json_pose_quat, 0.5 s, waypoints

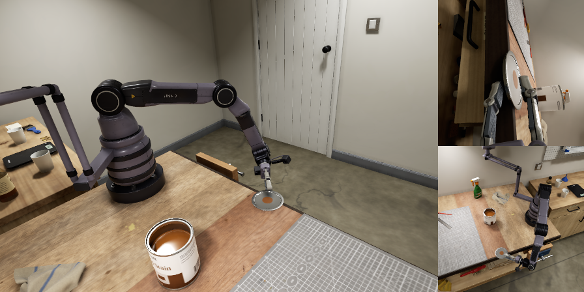R 470 -95 876, 0 -99 -17, 0 -17 99, 24. Camera 373 -790 1418, -6 88 -46, 99 1 -11
{"arm": {"position": [0.470, -0.095, 0.876], "rotation": [0.644, 0.765, -0.001, -0.002], "gripper": 0.024}}

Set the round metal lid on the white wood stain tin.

{"arm": {"position": [0.470, -0.095, 0.875], "rotation": [0.644, 0.765, 0.000, -0.002], "gripper": 0.000}}
